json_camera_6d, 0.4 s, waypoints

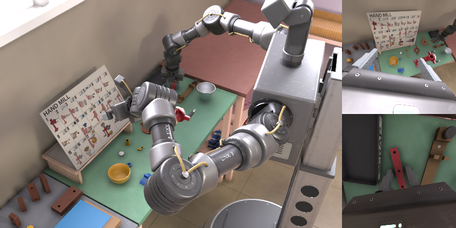R 11 -143 2020, 3 62 78, 98 12 -13, 36. L -152 -12 1226, -40 8 91, 85 -34 40, 110. Base. Camera 1908, 0 -76 -65
{"right": {"position": [0.011, -0.143, 2.020], "rotation": [0.175, -0.776, 0.606, 0.984, 0.118, -0.132], "gripper": 0.036}, "left": {"position": [-0.152, -0.012, 1.226], "rotation": [-0.345, -0.936, -0.070, 0.848, -0.343, 0.404], "gripper": 0.110}, "base": [0.000, 0.000, 0.000]}

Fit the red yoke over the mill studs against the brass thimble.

{"right": {"position": [0.011, -0.142, 2.020], "rotation": [0.175, -0.776, 0.606, 0.984, 0.119, -0.131], "gripper": 0.008}, "left": {"position": [-0.152, -0.012, 1.226], "rotation": [-0.345, -0.936, -0.070, 0.848, -0.343, 0.404], "gripper": 0.110}, "base": [0.000, 0.000, 0.000]}
